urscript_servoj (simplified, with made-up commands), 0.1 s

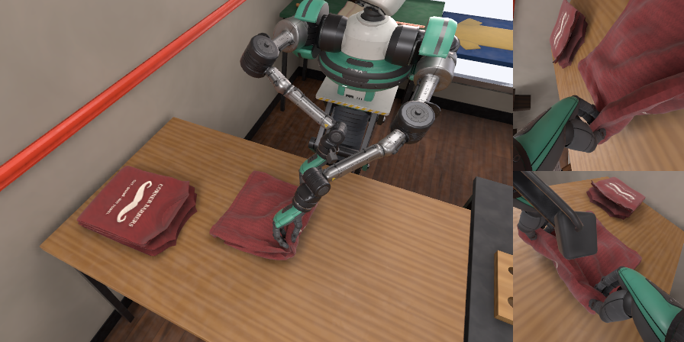R joints 102 14 -121 103 74 -76 172, 435 -8 888, 14 34 -93, 29 -91 -30, 3, tips 20 41 124, 23 60 127, 5 58 126, -13 52 121, -27 53 109. L joints 78 2 -86 42 75 -52 -45, 645 -12 886, 30 35 -89, -24 93 28, 2, tips 17 -42 122, 24 -60 125, 3 -60 125, -13 -55 123, -27 -56 109. Torso joints 312. Base. Camera 1132 131 1746, -60 -31 -74, -43 90 -3
right: servoj([1.7762, 0.2374, -2.1133, 1.7927, 1.2938, -1.3290, 3.0031])
right: rq_move(246)
right: set_thumb([0.020, 0.041, 0.124])
right: set_index([0.023, 0.060, 0.127])
right: set_middle([0.005, 0.058, 0.126])
right: set_ring([-0.013, 0.052, 0.121])
right: set_little([-0.027, 0.053, 0.109])
left: servoj([1.3534, 0.0436, -1.4961, 0.7302, 1.3050, -0.9127, -0.7883])
left: rq_move(249)
left: set_thumb([0.017, -0.042, 0.122])
left: set_index([0.024, -0.060, 0.125])
left: set_middle([0.003, -0.060, 0.125])
left: set_ring([-0.013, -0.055, 0.123])
left: set_little([-0.027, -0.056, 0.109])
set_torso([0.312])
set_base([0.000, 0.000, 0.0000])

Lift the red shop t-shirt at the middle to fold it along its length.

right: servoj([1.7037, 0.2182, -2.0801, 1.7484, 1.2434, -1.3472, 3.0000])
right: rq_move(255)
right: set_thumb([0.020, 0.073, 0.106])
right: set_index([0.019, 0.037, 0.117])
right: set_middle([0.005, 0.048, 0.121])
right: set_ring([-0.013, 0.052, 0.122])
left: servoj([1.3304, 0.0722, -1.4966, 0.7425, 1.3021, -0.8914, -0.8046])
left: rq_move(255)
left: set_thumb([0.020, -0.071, 0.107])
left: set_index([0.020, -0.041, 0.118])
left: set_middle([0.004, -0.049, 0.120])
left: set_ring([-0.013, -0.054, 0.122])
set_torso([0.310])
set_base([0.000, 0.000, 0.0001])
